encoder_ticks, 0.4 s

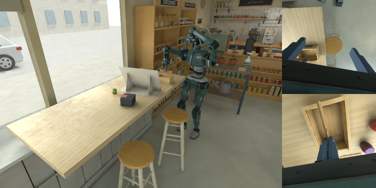R joints 109 13 -103 61 111 -92 119, 561 -74 1166, 0 1 -100, 96 29 0, 2. L joints 131 19 -71 92 -45 115 -90, 285 45 1393, 0 0 -100, 0 100 0, 110. Torso joints 484. Base. Camera 1977 1142 1739, -58 -69 -43, -76 65 -1
3294,2196,876,2745,3310,1006,3406,2,3541,2261,1236,3090,1531,3357,1026,110,484,0,0,2048

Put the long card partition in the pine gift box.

3289,2185,881,2731,3310,1008,3406,0,3541,2261,1237,3091,1531,3356,1026,110,484,0,0,2048
